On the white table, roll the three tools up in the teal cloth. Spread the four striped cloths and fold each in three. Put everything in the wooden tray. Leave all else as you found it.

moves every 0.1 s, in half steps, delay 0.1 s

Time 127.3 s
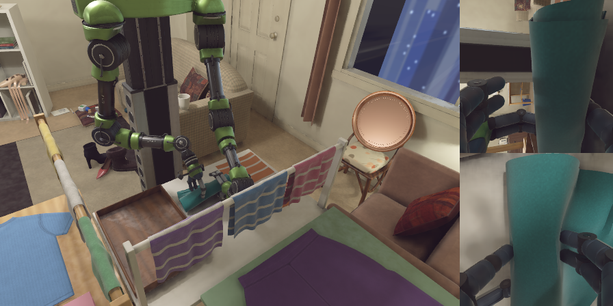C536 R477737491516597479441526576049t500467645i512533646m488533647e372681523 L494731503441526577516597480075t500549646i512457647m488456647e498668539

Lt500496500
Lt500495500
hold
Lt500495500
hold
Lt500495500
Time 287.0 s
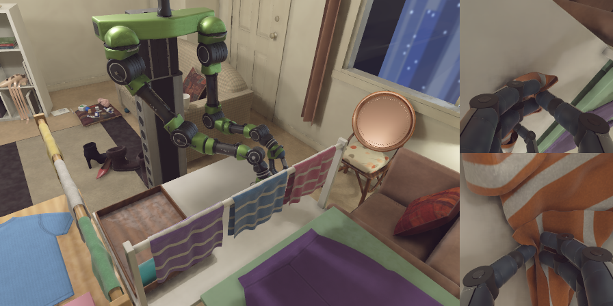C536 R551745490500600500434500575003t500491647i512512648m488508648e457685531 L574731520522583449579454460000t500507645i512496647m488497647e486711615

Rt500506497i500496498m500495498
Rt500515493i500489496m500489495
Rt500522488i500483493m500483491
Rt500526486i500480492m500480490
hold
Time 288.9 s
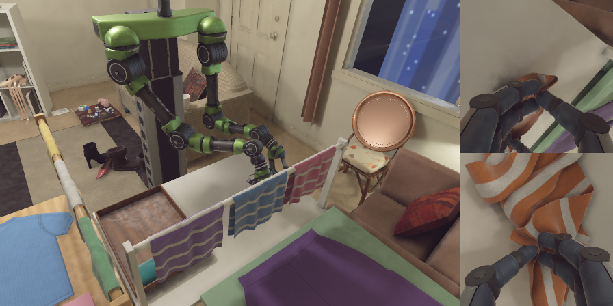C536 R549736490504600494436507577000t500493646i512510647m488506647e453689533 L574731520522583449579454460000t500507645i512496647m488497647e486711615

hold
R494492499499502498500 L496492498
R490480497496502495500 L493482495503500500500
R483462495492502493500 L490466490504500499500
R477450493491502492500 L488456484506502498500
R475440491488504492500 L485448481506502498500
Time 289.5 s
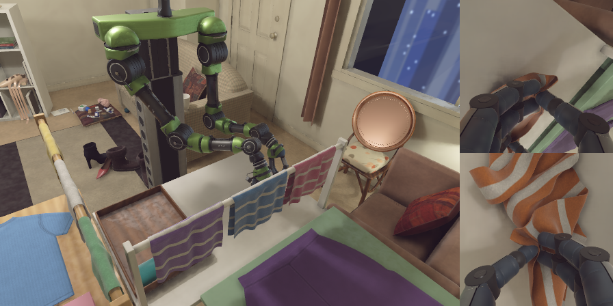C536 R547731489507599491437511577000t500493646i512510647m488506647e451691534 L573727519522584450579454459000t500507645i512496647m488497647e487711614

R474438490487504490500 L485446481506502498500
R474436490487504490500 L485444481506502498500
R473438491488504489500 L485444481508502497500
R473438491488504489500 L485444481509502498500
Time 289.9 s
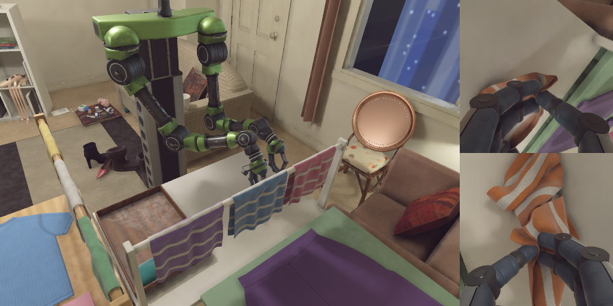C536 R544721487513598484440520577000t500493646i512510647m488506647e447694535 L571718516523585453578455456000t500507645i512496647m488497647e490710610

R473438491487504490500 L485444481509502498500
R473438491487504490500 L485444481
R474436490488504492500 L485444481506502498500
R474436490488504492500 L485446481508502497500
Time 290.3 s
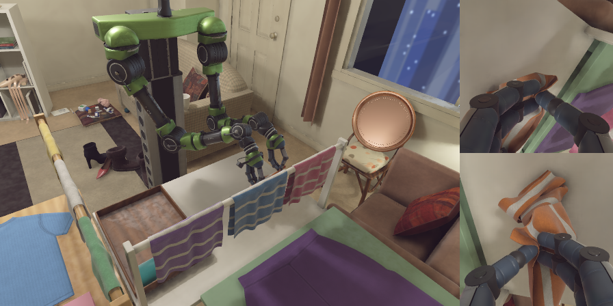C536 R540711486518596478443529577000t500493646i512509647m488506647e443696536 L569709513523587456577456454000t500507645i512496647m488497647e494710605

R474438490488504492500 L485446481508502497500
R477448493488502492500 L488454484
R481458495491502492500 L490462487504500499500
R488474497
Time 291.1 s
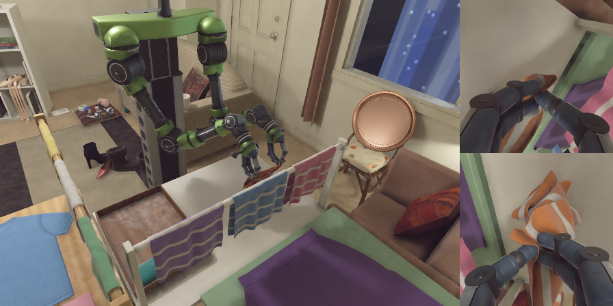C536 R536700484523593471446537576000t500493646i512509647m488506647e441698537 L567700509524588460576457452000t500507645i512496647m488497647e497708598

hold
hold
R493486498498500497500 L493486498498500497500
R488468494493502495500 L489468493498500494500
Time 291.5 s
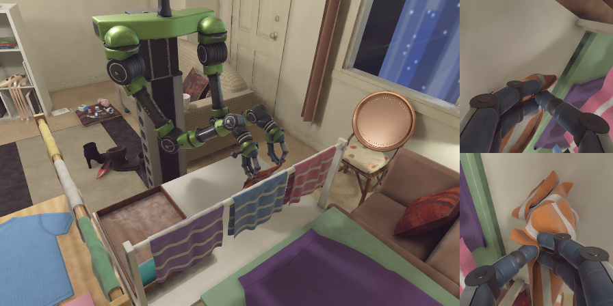C536 R536700484523593470446538576000t500493646i512509647m488506647e441698537 L567699509524588459576457452000t500507645i512496647m488497647e497708598

R480444488488504489500 L480444485494500489500
R472426481484504487500 L475426479493502488500
R467416478482504484500 L473414476490502485500
R467410475481504482500 L470410472490502485500
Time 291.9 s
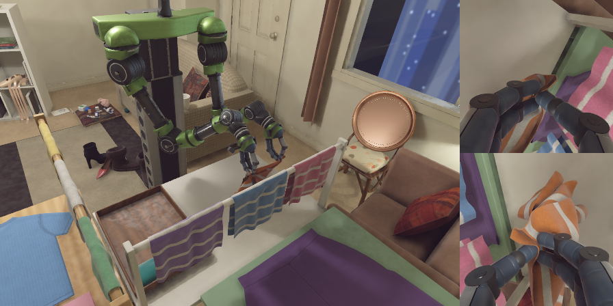C536 R533689481528589463451546574000t500493646i512509647m488506647e440698537 L564689506530585456573450453000t500507645i512496647m488497647e498707595

R467410475481506482500 L472408471490500485500
R469410474481506482500 L471410470489500486500
R468410472481506482500 L472410468489502486500
R466410471481504482500i500483492 L472412468488502484500
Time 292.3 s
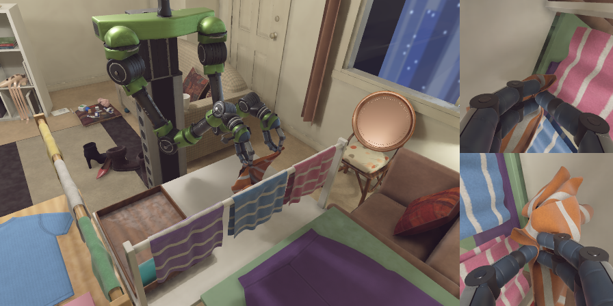C536 R528674476536581454458558570000t500493646i512509647m488506647e440698536 L560674501536580451568442456000t500507645i512496647m488497647e499705588

R468410469481504482500 L473410466488504484500
R468412466482502484500m500481491 L471412464486504483500
R469414464483502485500t500523487 L472414461486504483500
R472416461483502485500 L472414458486504483500
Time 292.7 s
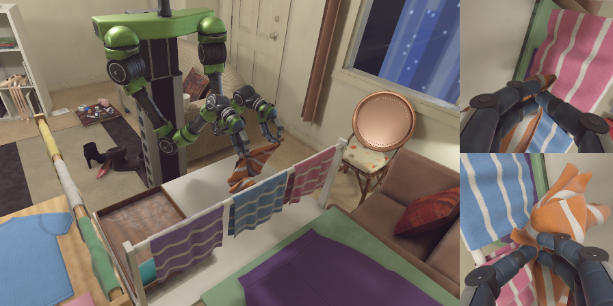C536 R524660471542572446465568564000t500493646i512509647m488506647e441697534 L556660495542572445562433459000t500507645i512496647m488497647e500701580

R474416457483502485500 L474416457486504483500
R474416454483502485500 L474416454486504483500
R474416451483502485500 L474416454485504481500
R474418451483502485500 L474418454485504484500
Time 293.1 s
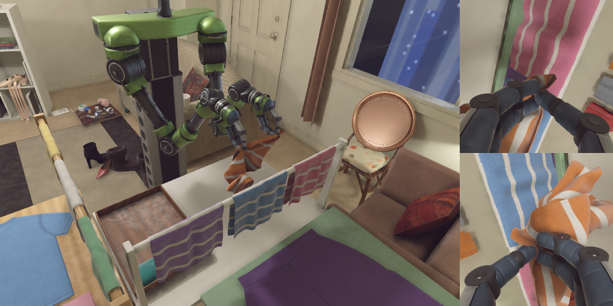C536 R520646463547564439471576558000t500493646i512509647m488506647e443695529 L552646488547564439554425463000t500507645i512496647m488497647e500697572

R479428458486502486500 L478430459486504486500
R484444467488502489500 L482444468488504489500
R489466480 L489466480494502492500
hold
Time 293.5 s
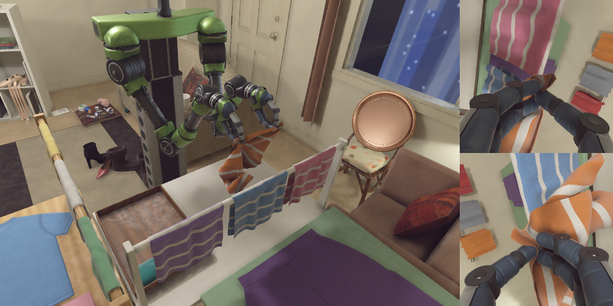C536 R517636457551556435477582553000t500493646i512509647m488506647e444693525 L549636481550557435548419466000t500507645i512496647m488497647e499694566

R496496498
hold
hold
hold
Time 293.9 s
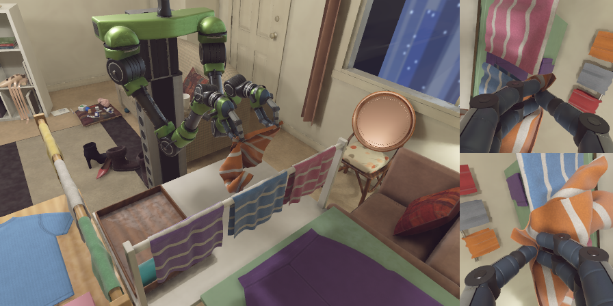C536 R517635456551556434477582552000t500493646i512509647m488506647e445693525 L549635481551556435547418467000t500507645i512496647m488497647e499693566

hold
hold
R500502503 L500502503
hold
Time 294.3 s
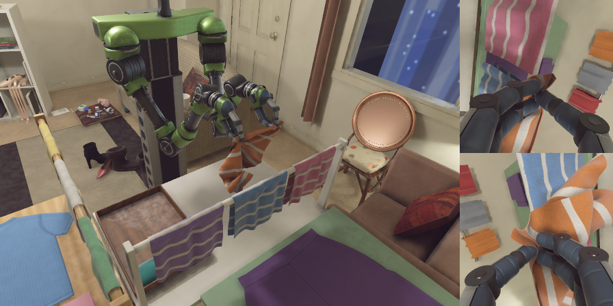C536 R517635456551556434477582553000t500493646i512509647m488506647e444693525 L549635481551556434547418467000t500507645i512496647m488497647e499693566

hold
hold
hold
hold
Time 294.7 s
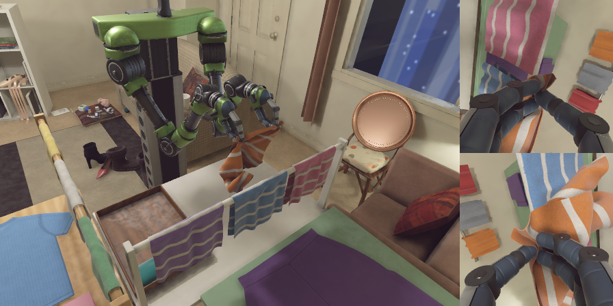C536 R517635456551556434477582553000t500493646i512509647m488506647e445693525 L549635481551556434547418467000t500507645i512496647m488497647e499693566

hold
hold
hold
hold
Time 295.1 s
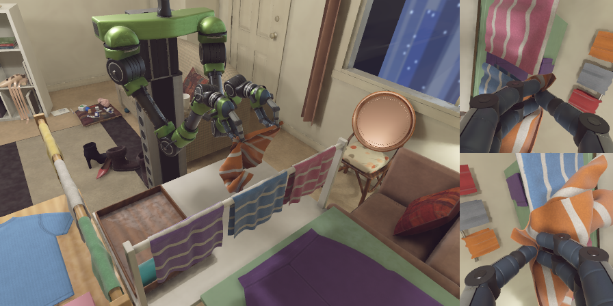C536 R517635456551556434477582553000t500493646i512509647m488506647e445693525 L549635481551556434547418467000t500507645i512496647m488497647e499693566

hold
hold
hold
hold
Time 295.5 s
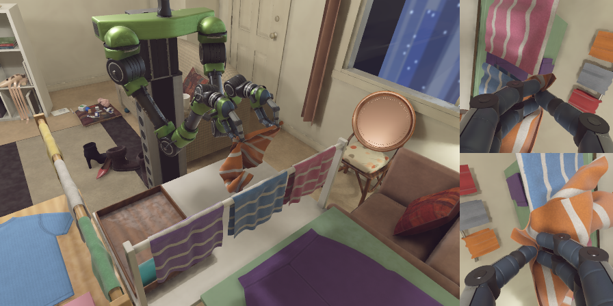C536 R517635456551556434477582553000t500493646i512509647m488506647e445693525 L549635481551556434547418467000t500507645i512496647m488497647e499693566

hold
hold
hold
hold
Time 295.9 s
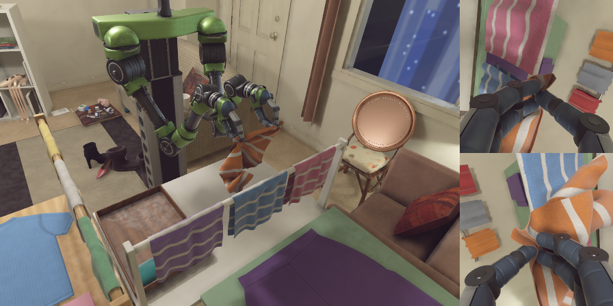C536 R517635456551556434477582553000t500493646i512509647m488506647e445693525 L549635481551556434547418467000t500507645i512496647m488497647e499693566

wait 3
R496500501
R492500499t500519490i500488494m500485493
R488500494502502499500t500515493i500491496m500488495
R484502492t500512495i500493497m500490496
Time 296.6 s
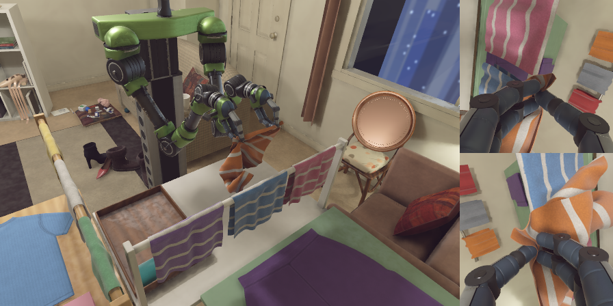C536 R517635456551556434477582553000t500493646i512509647m488506647e444693524 L549635481551556434547418467000t500507645i512496647m488497647e499693566

R481502489502502496500t500510496i500494498m500492497
R481500489502502496500t500509496i500495498m500493497
R483500491t500508496i500496498m500493497
R485500491t500507497m500494497
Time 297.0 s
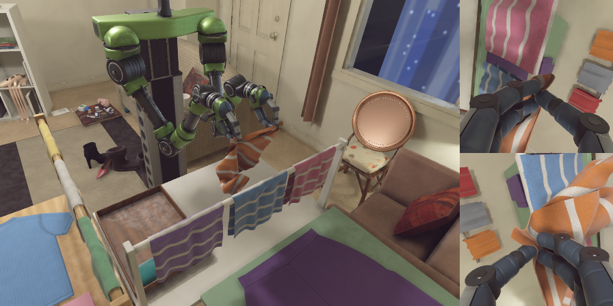C536 R515635455551556435479582554000t500493646i512509647m488507648e443693523 L549635481550556434547418467000t500507645i512496647m488496647e499693566

R488502494500502500500i500497499
Rt500506498m500493497
Rm500493498
R494500499500502500500t500505498i500497499
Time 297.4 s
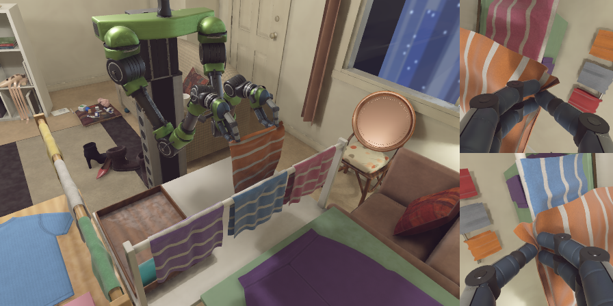C536 R514635454551556435480582554000t500493646i512509647m488508648e443693523 L549635481550556434547418466000t500507645i512496647m488496647e499693566

R497500500
Rm500495498
Ri500498499
hold
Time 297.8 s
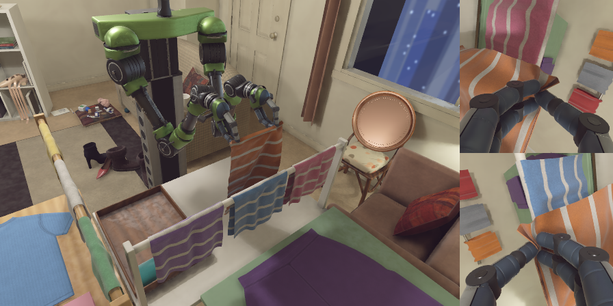C536 R514635454551556435480581554000t500493646i512509647m488507648e443693523 L549635481550556434547418467000t500507645i512496647m488496647e499693566

hold
hold
hold
hold
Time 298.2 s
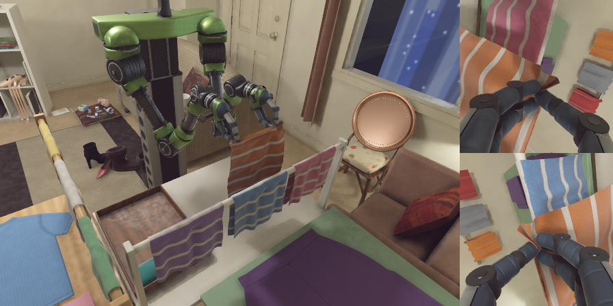C536 R514635454551556435480581554000t500493646i512509647m488507648e443693523 L549635481550556434547418467000t500507645i512496647m488496647e499693566

hold
hold
hold
hold
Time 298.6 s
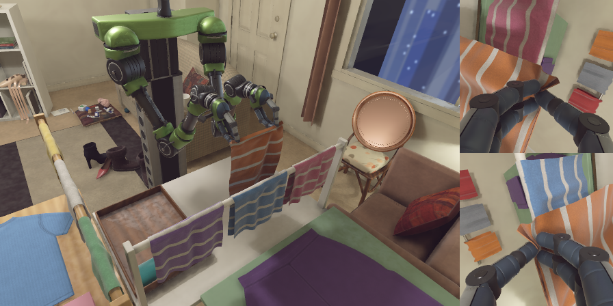C536 R514635454551556435480581554000t500493646i512509647m488507648e443693523 L549635481550556434547418467000t500507645i512496647m488496647e499693566

hold
hold
hold
hold
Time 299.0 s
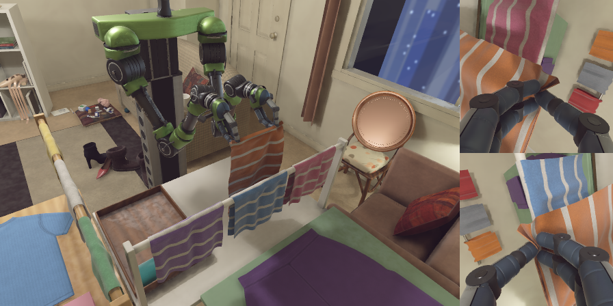C536 R514635454551556435480581554000t500493646i512509647m488507648e443693523 L549635481550556434547418467000t500507645i512496647m488496647e499693566

hold
hold
hold
hold
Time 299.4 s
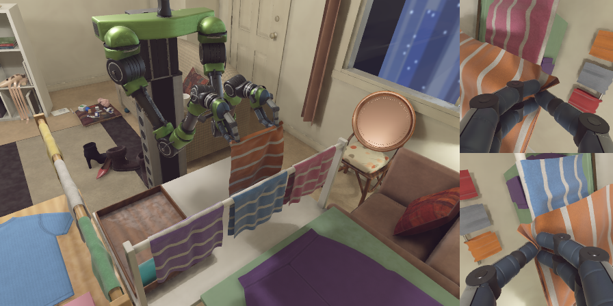C536 R514635454551556435480581554000t500493646i512509647m488507648e443693523 L549635481550556434547418467000t500507645i512496647m488496647e499693566

hold
hold
hold
hold
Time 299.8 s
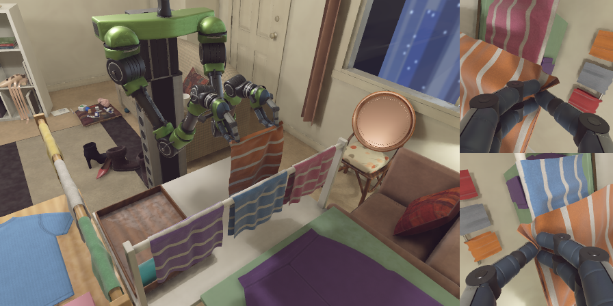C536 R514635454551556435480581554000t500493646i512509647m488507648e443693523 L549635481550556434547418467000t500507645i512496647m488496647e499693566

hold
hold
hold
hold
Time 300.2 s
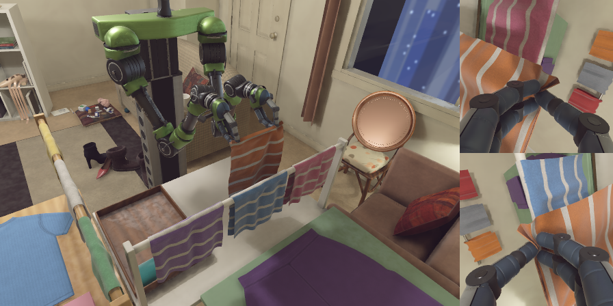C536 R514635454551556435480581554000t500493646i512509647m488507648e443693523 L549635481550556434547418467000t500507645i512496647m488496647e499693566

hold
hold
hold
hold
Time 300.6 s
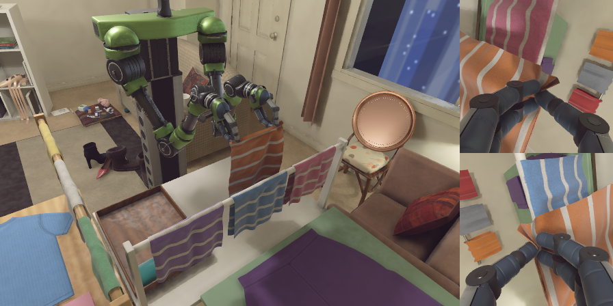C536 R514635454551556435480581554000t500493646i512509647m488507648e443693523 L549635481550556434547418467000t500507645i512496647m488496647e499693566

hold
hold
hold
hold
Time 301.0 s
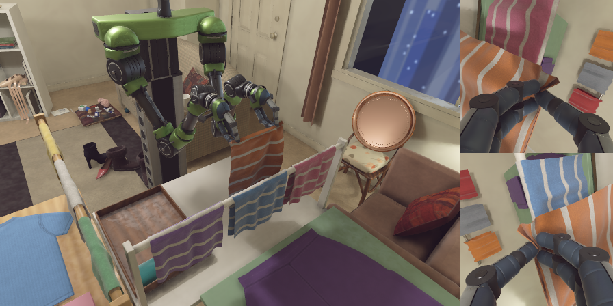C536 R514635454551556435480581554000t500493646i512509647m488507648e443693523 L549635481550556434547418467000t500507645i512496647m488496647e499693566

hold
hold
hold
R506506488t500506498i500497499m500494498 L508506491499500498500
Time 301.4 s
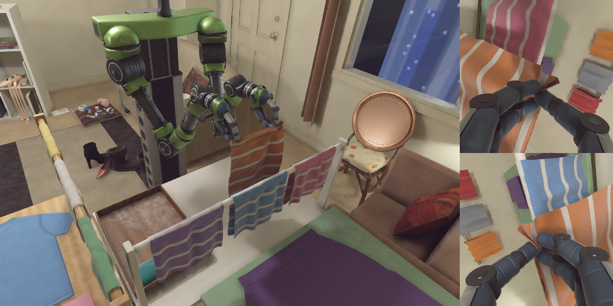C536 R514635454551556435480581554000t500493646i512509647m488507648e443693523 L549635481550556434547418467000t500507645i512496647m488496647e499693566

R516510475497500500500t500512494i500492497m500489495 L517510476
R529520459t500519490i500487494m500483492 L526520459
R535528451496500498500t500522487i500484492m500480490 L532528447498498497500
R537534453496500498500 L529534446
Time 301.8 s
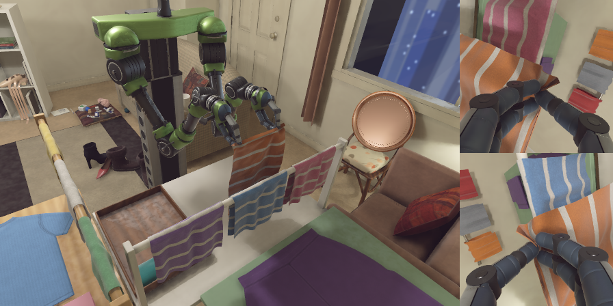C536 R517637450551556434480582554000t500495646i512507646m488507647e443693522 L552637477551556434547418467000t500507645i512496647m488496647e500693565

R530538461496500498500 L524538456495500497500
R519540475497498500500 L513540472
R508542491 L504542489499502498500
R495544509500498503500 L492544506503502500500
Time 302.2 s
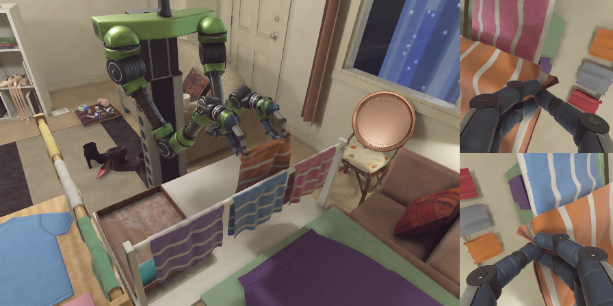C536 R521643443551554433480583552000t500495645i512507646m488506647e441694521 L556642470551554433546417468000t500507645i512496647m488496647e500694567

R485544522501498504500 L483546521506502501500
R476548534504498505500 L475550533507502502500
R470550542505498506500 L468552540508502501500
R466554545505500506500 L465552546510502503500
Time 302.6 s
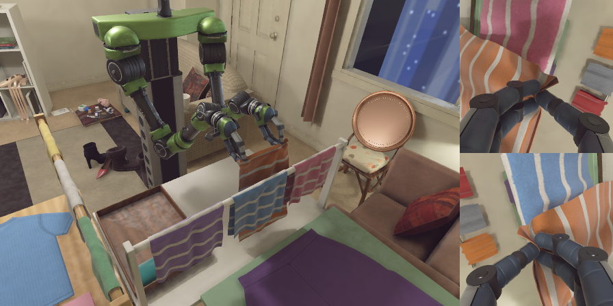C536 R519650446551556434478582553000t500495645i512507646m488506647e436698525 L553650473550556434546418466000t500507645i512496647m488496647e498698573

R465554546506500508500 L463554547510502503500
R463554547506500508500 L463554547510502503500
R463556550506498508500 L463558550508502504500
R460558552506498508500 L460558552511502504500
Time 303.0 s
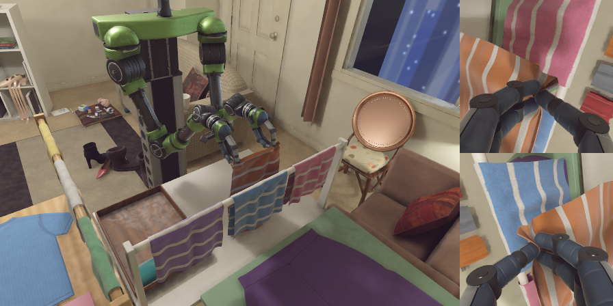C536 R514658454549560436475579555000t500495645i512507646m488506647e429702531 L548658480549560436546420461000t500507645i512496647m488496647e494703581

R458560556508498507500 L458560556511502504500
R456560558508498507500 L456560558511502504500
R455562559509498508500 L455562559511502504500
R455562559507498509500 L455562559509502505500
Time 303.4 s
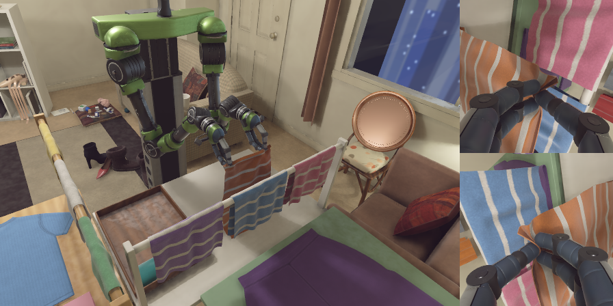C536 R507668462547564439471576558000t500495645i512507646m488506647e420707538 L541668489547564439548424456000t500507645i512496647m488496647e490707592

R455562559507498509500 L455562559508502504500
R455562559506498508500 L456562558508502504500
R458564559506500508500 L456562558510502503500
R456562558508500507500 L458562556511504504500
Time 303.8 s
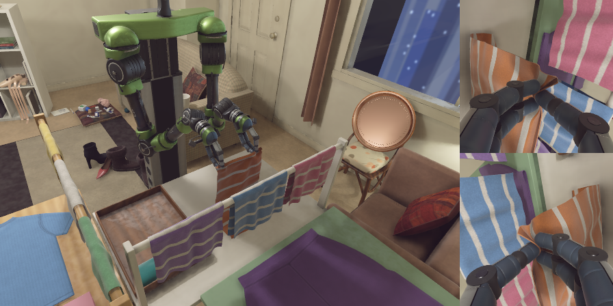C536 R500678472545568442467572560000t500495645i512507646m488506647e409710545 L534678498545568442549427452000t500507645i512496647m488496647e486710605

R458564556508500507500 L458562556
R458564556507498505500 L459564555508502504500
R459564555507498505500 L458564556508502504500
R459564555507500505500 L459564555508502504500
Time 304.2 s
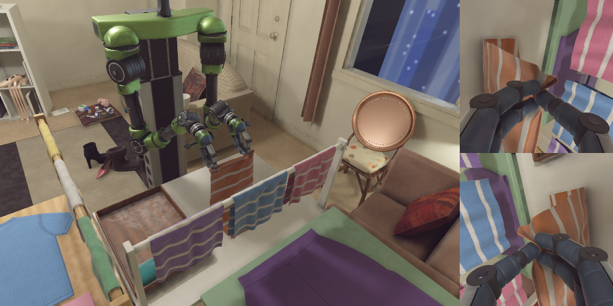C536 R493688480543572445464569563000t500495645i512507646m488506647e397711551 L527688507543571445549430448000t500507645i512496647m488497647e483711618

R458564554507500505500 L457564555508502504500
R458564554505500506500 L459564555508502504500
R458564554505498506500 L458564554508502504500
R459562555508498507500 L459564555508502504500
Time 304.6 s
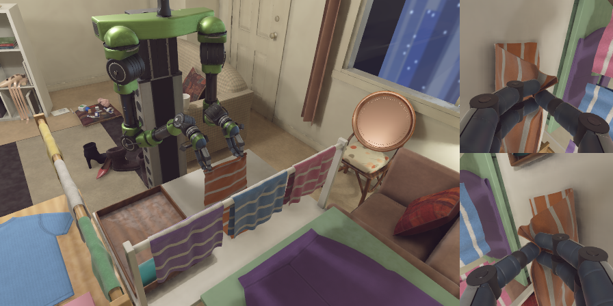C536 R486698489540575448462566565000t500495645i512507646m488506647e384710555 L520698515541575447550434444000t500507645i512496647m488497647e482710631

R459562555508498507500 L458562554508502504500
R458562554508500507500 L458562554508504504500
R458564554507500505500 L460562552508504504500
R458564554507500505500 L458564554508502504500
